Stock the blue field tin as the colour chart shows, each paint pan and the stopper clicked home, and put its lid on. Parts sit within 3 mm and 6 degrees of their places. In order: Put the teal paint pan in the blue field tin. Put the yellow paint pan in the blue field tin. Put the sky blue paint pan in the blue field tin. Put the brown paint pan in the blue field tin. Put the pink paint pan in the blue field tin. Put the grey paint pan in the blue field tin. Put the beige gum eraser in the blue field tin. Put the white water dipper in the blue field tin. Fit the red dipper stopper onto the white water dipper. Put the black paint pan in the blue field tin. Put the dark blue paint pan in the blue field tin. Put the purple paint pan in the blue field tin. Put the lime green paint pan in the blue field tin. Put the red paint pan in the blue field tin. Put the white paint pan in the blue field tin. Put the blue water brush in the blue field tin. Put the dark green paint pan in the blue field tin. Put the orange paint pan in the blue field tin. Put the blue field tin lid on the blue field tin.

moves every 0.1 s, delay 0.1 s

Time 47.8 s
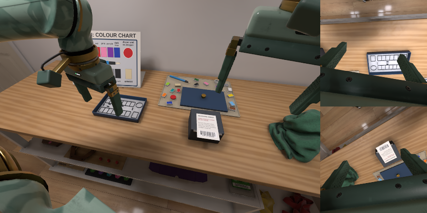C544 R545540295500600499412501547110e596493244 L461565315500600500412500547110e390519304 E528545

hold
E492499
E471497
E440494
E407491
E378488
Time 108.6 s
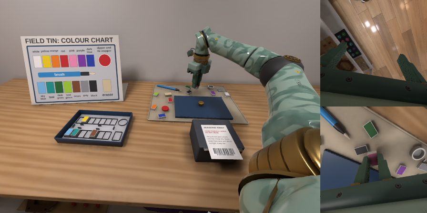C537 R542582395502600501581498558018e585536336 L418568202502600498431500427110e402531134 E454537

R453493474499510501500
R453495474499510501500
R452496474499509501500
R452496474500509500500
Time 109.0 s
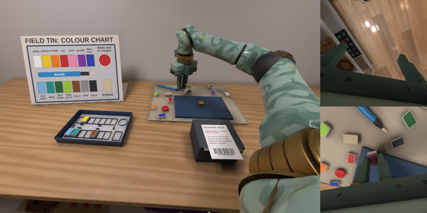C537 R522579384501600501589499546018e578534339 L418568202502600498431500427110e402531134 E454537

R452497474500510500500
R452498474500510501500
R452499474499509501500
R453498475499509501500
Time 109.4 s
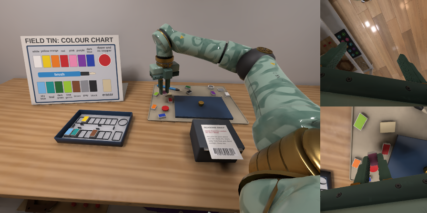C537 R501578373501600501595498533018e566533343 L418568202502600498431500427110e402531134 E454537

R452499475500510500500
R452500474500510500500
R452500474500509501500
R453500475500509501500
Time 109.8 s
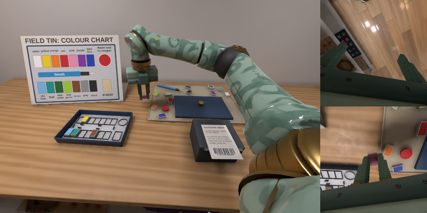C537 R480578362502600501598498518018e550533345 L418568202502600498431500427110e402531134 E454537

R453501475500510501500
R452502474500510501500
R453503474500509500500
R455503476500509500500
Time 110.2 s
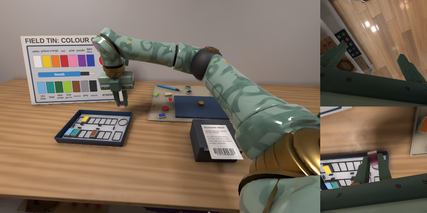C537 R459580351502600501600498504018e530534343 L418568202502600498431500427110e402531134 E454537

R459505478500508501500
R469506483500506501500
R480506489500504501500
R491504496
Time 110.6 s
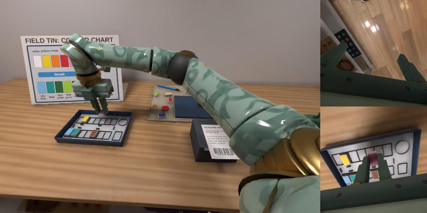C537 R446582343502600501600498494018e517535339 L418568202502600498431500427110e402531134 E454537

hold
hold
R501499499
R500500499500501500500
R501508501
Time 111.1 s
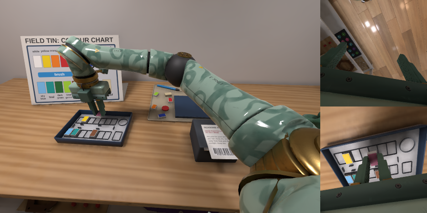C537 R445583343501600501600499494018e516536338 L418568202502600499431500427110e402531134 E454537

R501515502501501500500
R501515501
R501510500
R500506499
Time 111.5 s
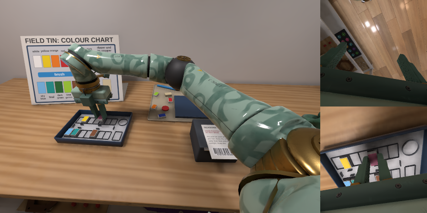C537 R445588343501600501600499493018e517539339 L418568202502600499431500427110e402531134 E454537

R500504499
R500506499
R501508500
R501508500
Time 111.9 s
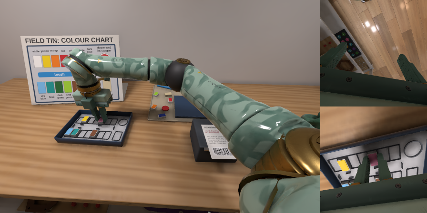C537 R445590343501600501600499493018e517540339 L418568202502600499431500427110e402531134 E454537

hold
R500502501
R500496501
R500494501
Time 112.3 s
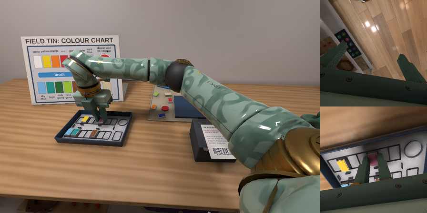C537 R445590343502600501600498493018e517540339 L418568202502600499431500427110e402531134 E454537

hold
hold
hold
R501498499
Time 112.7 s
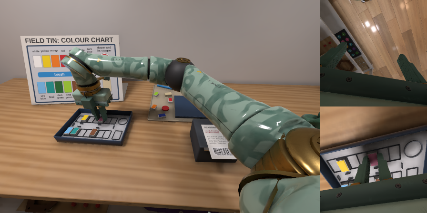C537 R445589343501600502600499493018e517540339 L418568202502600499431500427110e402531134 E454537

hold
R501499499
R500501499
R500502500499500500510
R500501500499500500504
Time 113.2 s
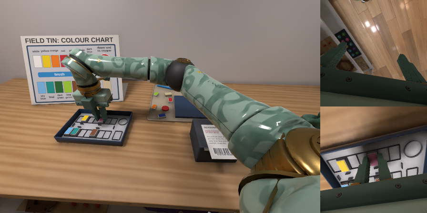C537 R445590343501600502600499493018e517540339 L418568202502600499431500427110e402531134 E454537

R501497499
R501489499
R503482500500502500515
R508483503500506500500
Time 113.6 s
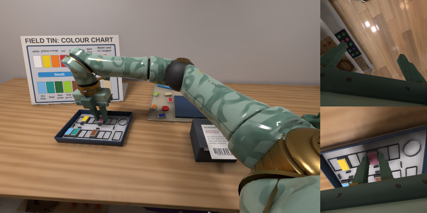C537 R445587343501600501600499492022e517538339 L418568202502600499431500427110e402531134 E454537

R515488506500510500500
R522492509500514500500
R528494511500517500500
R531495513500519500500
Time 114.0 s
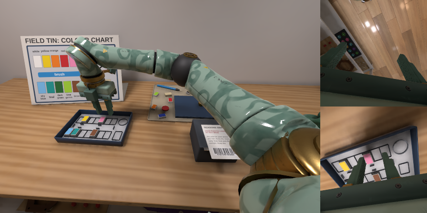C537 R452583346501600501597499475037e525537342 L418568202502600499431500427110e402531134 E454537

R532497513500519500500
R531497512499519500500
R531497512499519500500
R532498513500519500500
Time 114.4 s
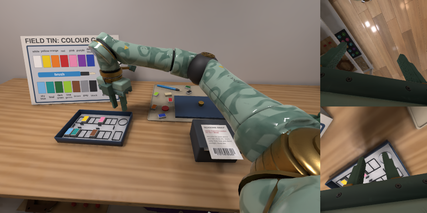C537 R466581352501600500586500449037e538538345 L418568202502600499431500427110e402531134 E454537

R532498513500519500500
R531498513500519499500
R531498512500519499500
R531499512499519500500
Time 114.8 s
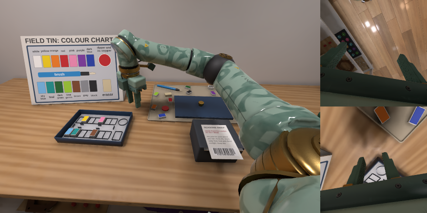C537 R479581358501600501568500427037e550539345 L418568202502600499431500427110e402531134 E454537

R531499513499519500500
R531499513500519500500
R531499512500519500500
R531499512500519500500
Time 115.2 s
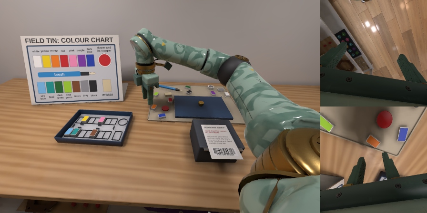C537 R492580363500600500544500410037e562540344 L418568202502600499431500427110e402531134 E454537

R532499513500519500500
R532499513500519500500
R531499513500519500500
R531499513500519499500
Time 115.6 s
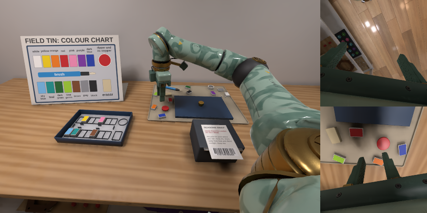C537 R506580369500600500516500401037e573541341 L418568202502600499431500427110e402531134 E454537

R531500512500519499500
R531500512500519500500
R531499513500519500500
R531499513500519500500
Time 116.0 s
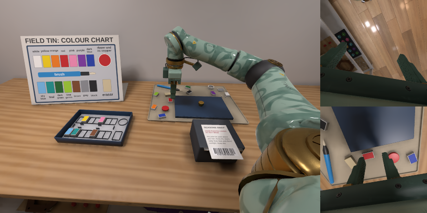C537 R519580375500600500488500401037e581541338 L418568202502600499431500427110e402531134 E454537

R531500513500519500500
R531500512500519500500
R531500513500519500500
R531500513500519500500
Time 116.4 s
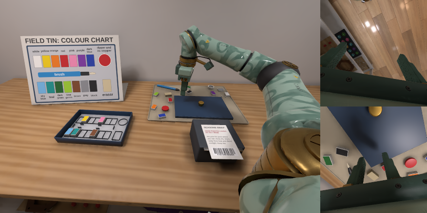C537 R533580380500600500460500408037e588541335 L418568202502600499431500427110e402531134 E454537

R531501513500519500500
R531501512500519500500
R531500512500519500500
R531500513501519500500
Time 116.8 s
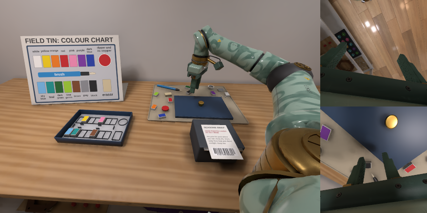C537 R546581386500600499436499423037e592541332 L418568202502600499431500427110e402531134 E454537

R532500513501519499500
R532501513500519499500
R531501513500519500500
R531501513500519500500
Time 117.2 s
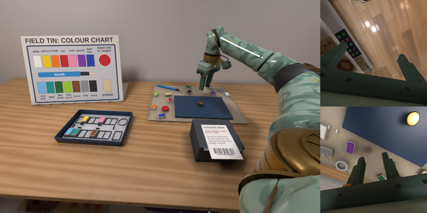C537 R559581392501600500417500445037e595540330 L418568202502600499431500427110e402531134 E454537

R531501512500519500500
R531502513501519500500
R530502513501519500500
R529503512500518499500
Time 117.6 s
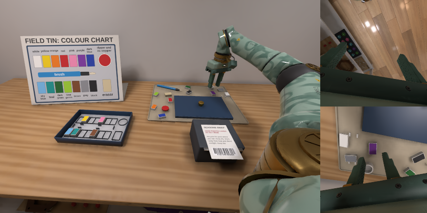C537 R573582397500600500404500471037e595540330 L418568202502600499431500427110e402531134 E454537

R526504511500516499500
R519504508500512500500
R513503505501508500500
hold
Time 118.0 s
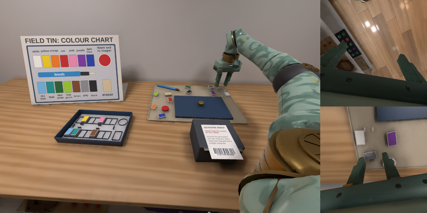C537 R582584401500600499400500492037e594541331 L418568202502600499431500427110e402531134 E454537

R502500500
hold
hold
R500507500
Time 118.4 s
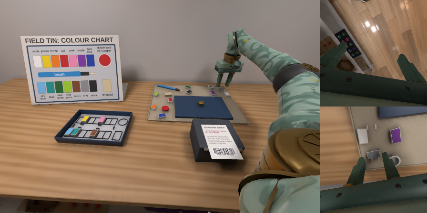C537 R583584402501600500400501494037e594541331 L418568202502600499431500427110e402531134 E454537

R501514500
R501514500
R501510500
R500505500
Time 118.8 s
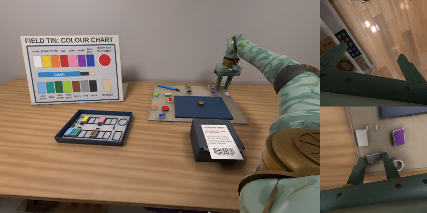C537 R584590402501600500400501493037e594541330 L418568202502600499431500427110e402531134 E454537

hold
hold
R500499499500500499463
hold
R500500500
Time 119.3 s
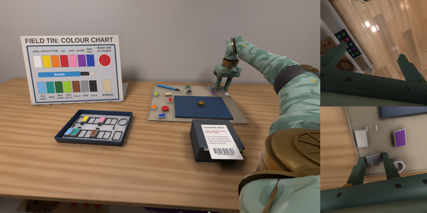C537 R583590402502600500400502493029e594541330 L418568202502600499431500427110e402531134 E454537

hold
R500498500
R500491499500499501500
R499484498500497500500
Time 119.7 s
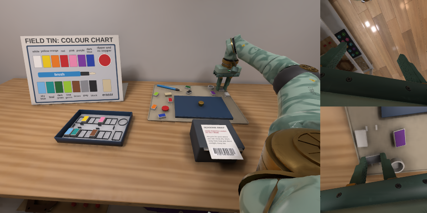C537 R583589402501600500400501493029e594541330 L418568202502600498431500427110e402531134 E454537

R494484495500491500500
R487488493500485500500
R484491490500482500500
R481493489500481500500
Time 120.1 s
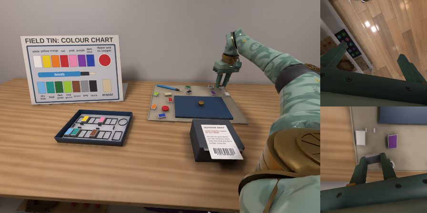C537 R579583399501600501403501474029e596540329 L418568202502600498431500427110e402531134 E454537

R481495488500481500500
R480496488500481500500
R481496488499481500500
R480497488499481500500
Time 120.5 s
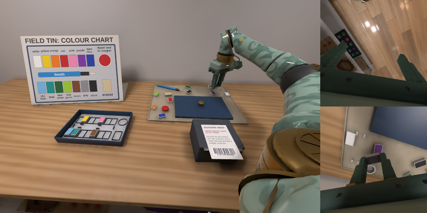C537 R570581394501600501415501447029e597540328 L418568202502600498431500427110e402531134 E454537

R480497489500481500500
R481497489500480500500
R480497488500480500500
R480498488500481500500
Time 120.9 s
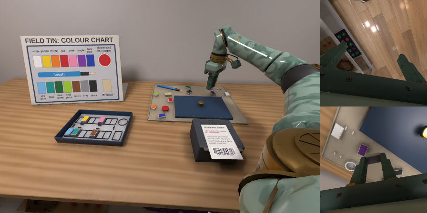C537 R561580390501600501434502425029e597540328 L418568202502600498431500427110e402531134 E454537

R480498488500481500500
R481498488500481501500
R481498488500481500500
R480498488500481500500
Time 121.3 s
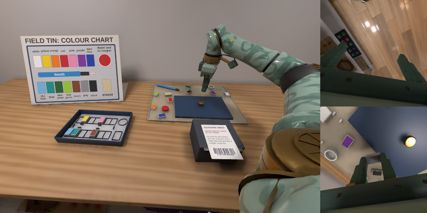C537 R553580384501600501458502409029e597540328 L418568202502600499431500427110e402531134 E454537

R480498489500481500500
R480498489500481500500
R480498488500480500500
R480499488499480500500
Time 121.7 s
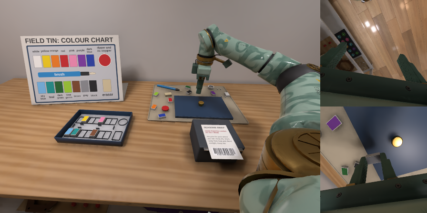C537 R544579380500600502486502401029e595540330 L418568202502600499431500427110e402531134 E454537

R480499488499481500500
R480499489500481500500e494498505
R480498489500481501500e494498505
R481498488500481501500e493498506
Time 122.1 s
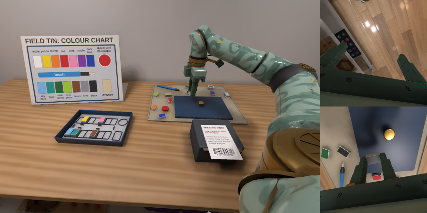C537 R535579375500600501515501401029e592541332 L417569202502600499431500428110e401531135 E454537

R481500488500481500500
R480499488500481500500
R480499488500481500500
R480498488500481500500
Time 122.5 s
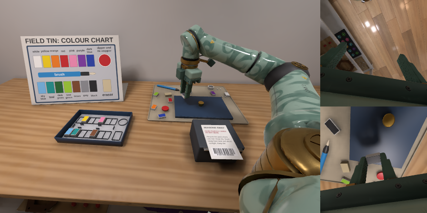C537 R527579370500600501543501410029e588540334 L418568202502600499431500427110e402531134 E454537

R480499489500480500500
R481499489500480500500
R481499488500481500500
R480499488500481500500
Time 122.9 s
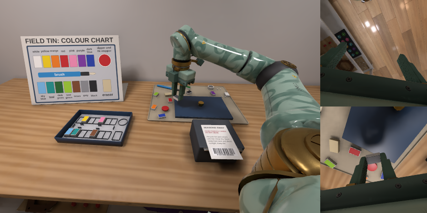C537 R518579365500600500567500426029e583541337 L418568202502600499431500427110e402531134 E454537

R480500488500481500500
R480500489500481500500
R481499489500481501500
R481499488500481501500
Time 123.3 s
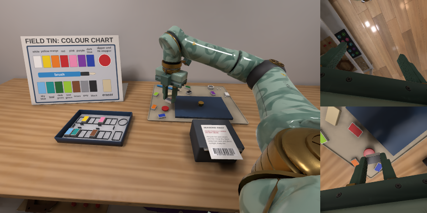C537 R509579360500600500586500448029e577541340 L418568202502600499431500427110e402531134 E454537

R480499488500481500500
R480499488500481500500
R480499488500481500500
R481500488500481500500
